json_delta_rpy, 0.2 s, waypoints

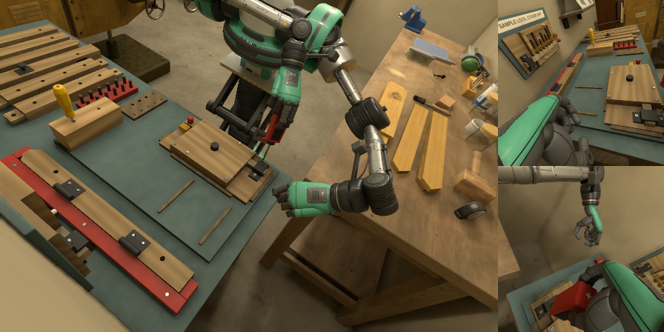R 331 264 1051, 2 -1 -100, 86 50 1, 36, tips 14 21 124, 23 71 125, 6 73 125, -10 43 56, -22 41 51. L 504 403 989, -28 -23 -93, -57 82 -3, 12, tips 18 -28 107, 18 -66 108, 7 -44 74, -10 -40 66, -21 -39 59. Base. Camera 907 410 1515, -61 -20 -77, -54 82 21

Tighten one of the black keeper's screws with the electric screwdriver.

{"right": {"position": {"x": -0.2, "y": -0.2, "z": 1.5}, "rotation": {"roll": 0.0, "pitch": -0.1, "yaw": 0.1}, "grip": 0.22, "thumb": {"thumb_x": 1.3, "thumb_y": 28.6, "thumb_z": -8.8}, "index": {"index_x": -1.0, "index_y": -14.0, "index_z": -3.3}, "middle": {"middle_x": -0.5, "middle_y": -14.4, "middle_z": -5.0}, "ring": {"ring_x": -0.3, "ring_y": -0.5, "ring_z": -0.4}, "little": {"little_x": 0.4, "little_y": 0.0, "little_z": -0.1}}, "left": {"position": {"x": -0.3, "y": -0.2, "z": 0.2}, "grip": 0.13, "thumb": {"thumb_x": 0.0, "thumb_y": 0.2, "thumb_z": 0.7}, "index": {"index_x": 0.0, "index_y": 0.7, "index_z": 0.8}, "middle": {"middle_x": 0.0, "middle_y": -0.1, "middle_z": -0.2}, "ring": {"ring_x": -0.1, "ring_y": 0.1, "ring_z": -0.1}, "little": {"little_x": -0.4, "little_y": 0.0, "little_z": -0.7}}, "base": {"forward": 0.0, "left": 0.1, "turn_left": 0.0}}
